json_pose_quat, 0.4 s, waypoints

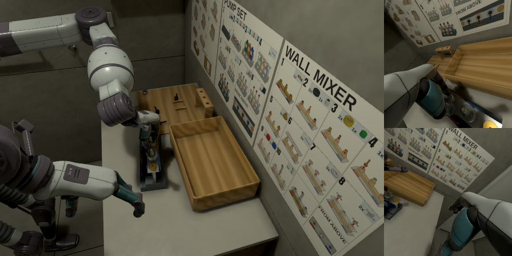R 613 -353 1211, 0 0 -100, 100 0 0, 119, tips 21 -14 152, 30 130 154, 6 130 154. L 696 11 1033, -1 -4 -100, -52 -86 3, 15, tips 21 -34 154, 23 -84 155, 9 -54 93. Camera 765 -637 1711, 10 72 -69, 99 -11 2
{"right": {"position": [0.613, -0.353, 1.211], "rotation": [0.002, 0.707, 0.707, 0.001], "gripper": 0.119, "thumb": [0.021, -0.014, 0.152], "index": [0.030, 0.130, 0.154], "middle": [0.006, 0.130, 0.154]}, "left": {"position": [0.696, 0.011, 1.033], "rotation": [0.018, 0.963, -0.269, 0.002], "gripper": 0.015, "thumb": [0.021, -0.034, 0.154], "index": [0.023, -0.084, 0.155], "middle": [0.009, -0.054, 0.093]}}

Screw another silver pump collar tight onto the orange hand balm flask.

{"right": {"position": [0.613, -0.354, 1.210], "rotation": [0.001, 0.707, 0.708, 0.003], "middle": [0.006, 0.130, 0.155]}, "left": {"position": [0.694, 0.011, 1.035], "rotation": [0.009, 0.989, -0.147, -0.007], "gripper": 0.000, "thumb": [0.023, -0.044, 0.151], "index": [0.024, -0.075, 0.152], "middle": [0.009, -0.054, 0.089]}}
